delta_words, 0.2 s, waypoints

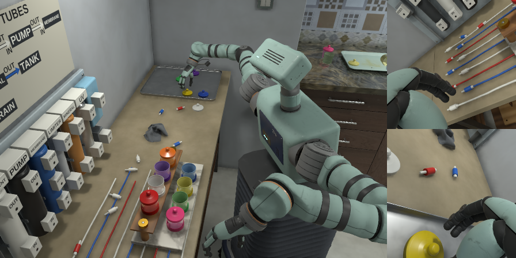R -37 815 1525, 0 100 0, -72 0 -70, 41, tips 12 12 105, 20 66 105, 6 66 105. L 74 664 432, 0 100 0, 98 0 20, 64, tips 13 -1 105, 20 -77 105, 5 -78 105. Base. Camera 1727, 0 59 81, 100 0 0

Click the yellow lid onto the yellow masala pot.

R right 1 down 4 near 1 close 9t500506500i500495500m500496501 L right 0 tipaway 0 open 1t500500500i500500500m500500500 B500500500
